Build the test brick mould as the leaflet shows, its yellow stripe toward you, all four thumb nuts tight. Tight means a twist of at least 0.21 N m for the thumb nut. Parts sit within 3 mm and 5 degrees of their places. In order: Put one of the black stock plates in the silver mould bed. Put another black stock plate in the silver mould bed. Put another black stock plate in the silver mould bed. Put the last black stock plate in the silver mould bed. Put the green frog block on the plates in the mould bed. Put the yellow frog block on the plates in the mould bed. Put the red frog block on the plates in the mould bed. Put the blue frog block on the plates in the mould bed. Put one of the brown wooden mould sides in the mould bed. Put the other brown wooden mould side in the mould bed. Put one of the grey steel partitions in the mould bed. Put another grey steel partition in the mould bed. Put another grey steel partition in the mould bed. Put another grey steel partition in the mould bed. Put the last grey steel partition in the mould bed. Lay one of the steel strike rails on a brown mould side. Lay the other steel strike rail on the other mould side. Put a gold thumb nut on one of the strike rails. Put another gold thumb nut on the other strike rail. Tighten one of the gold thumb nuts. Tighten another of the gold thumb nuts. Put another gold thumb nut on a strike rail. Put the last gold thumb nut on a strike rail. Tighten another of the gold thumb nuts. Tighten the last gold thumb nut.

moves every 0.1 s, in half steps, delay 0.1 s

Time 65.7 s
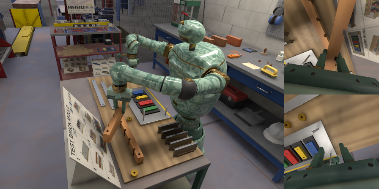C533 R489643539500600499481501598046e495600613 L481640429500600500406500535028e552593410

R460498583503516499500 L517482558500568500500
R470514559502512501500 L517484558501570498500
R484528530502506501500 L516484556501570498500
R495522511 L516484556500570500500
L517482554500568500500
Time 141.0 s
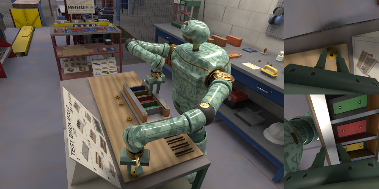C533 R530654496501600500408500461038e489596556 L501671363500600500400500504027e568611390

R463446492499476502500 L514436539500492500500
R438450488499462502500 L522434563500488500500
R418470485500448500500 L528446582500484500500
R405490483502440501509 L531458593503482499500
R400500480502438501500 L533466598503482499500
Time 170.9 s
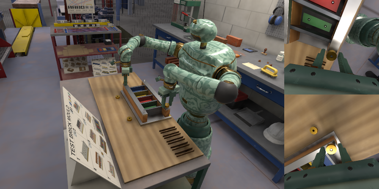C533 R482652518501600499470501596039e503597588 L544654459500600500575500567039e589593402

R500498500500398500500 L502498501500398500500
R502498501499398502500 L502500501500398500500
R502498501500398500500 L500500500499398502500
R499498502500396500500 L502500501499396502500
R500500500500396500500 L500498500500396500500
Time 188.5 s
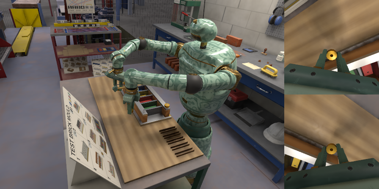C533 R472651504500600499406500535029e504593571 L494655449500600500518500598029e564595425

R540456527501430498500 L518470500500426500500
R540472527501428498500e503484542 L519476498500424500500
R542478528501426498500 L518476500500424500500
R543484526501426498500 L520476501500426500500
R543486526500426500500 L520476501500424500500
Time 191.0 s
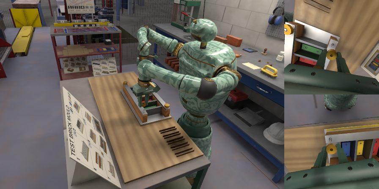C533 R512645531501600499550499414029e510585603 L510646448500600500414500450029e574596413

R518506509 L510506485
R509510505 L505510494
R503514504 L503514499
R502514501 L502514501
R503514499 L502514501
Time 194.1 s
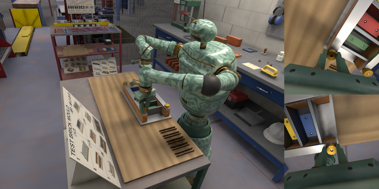C533 R514652533500600499476501597027e506602605 L511653445500600500588500548027e576590412

R503500499500606500500 L502500501501598498490
R504500497500606500500 L502500501501596498500
R502500496500604500500 L500500500501596498500
R502500496501604498500 L500500500501598498500
R502500496501606498500 L500500500501600498500
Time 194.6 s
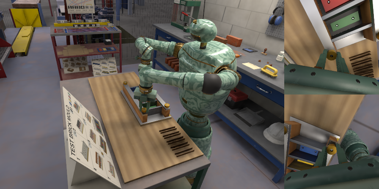C533 R514652533500600499568500573027e505607604 L511653445500600500591500459027e576588413

R502500496500606500500 L500500500501598498500
R502500496498600499500 L500500500501592498500
R502500496498562499500 L500500500500558500500
hold
R502500496498502499500 L500500500500502500500
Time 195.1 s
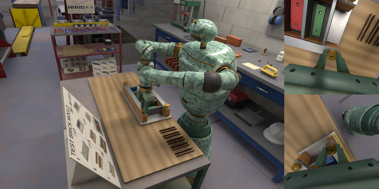C533 R514652533500600499600500504027e505611603 L511653445500600500541500409027e576587413

hold
R502500496500500500514 L500500500500500500515
R502500496500498500512 L500500500500500500512
hold
hold
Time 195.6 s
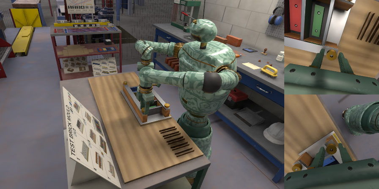C533 R514652532500600500600500504039e505611603 L511653445500600500541500409039e576587413

R502498501498494499500 L502498501500492500500
R500498500498462499500 L502496501500456500500
R500498500500430500500 L500496500500418500500
R502500501500414500500 L500498500500400500500
R502500501500410500500 L502500501500396500500
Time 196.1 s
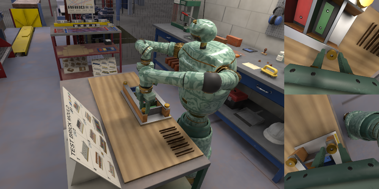C533 R514652532501600499592500539039e505609604 L511653445500600500574500433039e576588413

R500498500499410502500 L502500501500394500500
R500498500499412502500 L502498501499396502500
R502500501500412500500 L500498500497396501500
R502498501500412500500 L500500500500396500500
R502498501500412500500 L502500501500398500500
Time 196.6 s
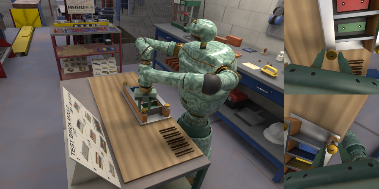C533 R514652532501600499532500595039e506604604 L511653445500600500597500526039e576590413

R500498500500412500500 L503498499500398500500
R500498500500412500500 L502498501499396502500
R502500501498410499500 L500500500499394502500
R502500501497412501500 L500500500500398500500
R502500501499412502500 L502500501500398500500
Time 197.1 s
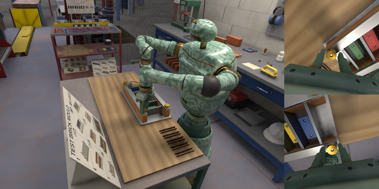C533 R514652532501600499450501587039e506600605 L511653445500600500532500595039e576592412

R500498500500412500500 L502498501499398502500e497502501
R500498500500412500500 L502498501499396502500
R500498500499412502500 L502498501500394500500
R502500501500412500500 L502500501500396500500
R502498501500410500500 L500500500500398500500
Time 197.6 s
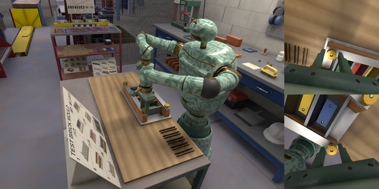C533 R514652532500600499402500522039e507596604 L511653445500600500439500580039e576594411

R500498500500410500500 L500500500500396500500
R502498501500412500500 L500498500498396499500
R502498501498414499500 L502498501498398499500
R500500500498412499500 L502498501499398502500
R500500500500410500500 L502500501499396502500
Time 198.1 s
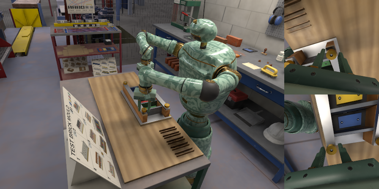C533 R514652532501600499419500441039e508593605 L511653445500600500400500494039e576598411

R502498501499412502500 L502500501500396500500
R502498501499412502500 L500500500500396500500
R502498501500412500500 L500500500500398500500
R500498500500418500500 L502498501500404500500
R500500500500448500500 L502500501499440502500
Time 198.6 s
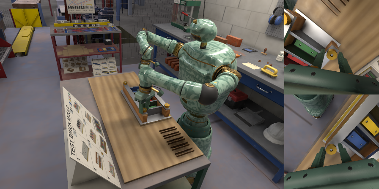C533 R514652532501600499489499401039e508591605 L511653445500600500449500414039e575602410

hold
L500498500500498500500
hold
R502498501500500500481 L502498501500500500481
hold
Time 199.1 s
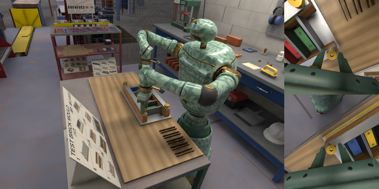C533 R514652532501600499504499400039e508590605 L511653445500600500465500406039e575602410

hold
hold
R501500498500522500500 L502498501500526500500
R501500498500564500500e499498497 L502498501500570500500
R501500498500592500490 L502498501501600498490
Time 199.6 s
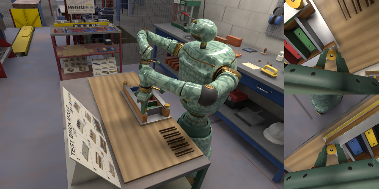C533 R514652532501600499492499400027e508590605 L511653445500600500452500413027e575601410

R501500498500602500500 L502498501501610498500
R501500498500604500500 L502498501501610498500
R501500498500602500500 L502498501501608498500
R501500498500602500500 L502498501501610498500
R501500498500604500500 L502498501501612498500
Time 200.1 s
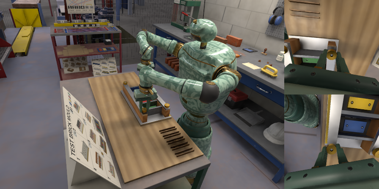C533 R514652533500600499414500449027e508594605 L511653445500600500400500496027e576597411

R501500498501604498500 L502498501501610498500
R501500498501604498500 L502498501501612498500
R501500498500604500500 L502498501499612497500
R501500498500604500500 L500498500499612497500
R501500498501602498500 L500498500501610498500
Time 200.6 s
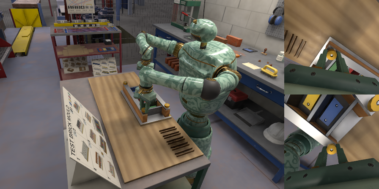C533 R514652533500600499409500541027e507598605 L511653445500600500447500585027e576594411

R501500498500604500500 L500498500500610500500
R501500498500604500500 L500498500500610500500
R501500498498602499500 L500498500500610500500
R501500498500602500500 L499498502500610500500
R501500498500602500500e497512496 L501498503501610498500
